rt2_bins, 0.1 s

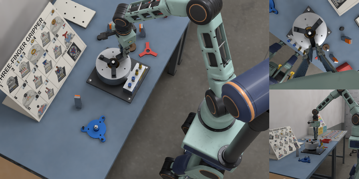R 494 -105 153, 0 0 -100, 86 -51 0, 13. Base. Camera 49 682 1849, 17 -35 -92, -89 -47 1

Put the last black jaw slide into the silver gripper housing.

0 129 128 127 128 128 128 255 128 128 128
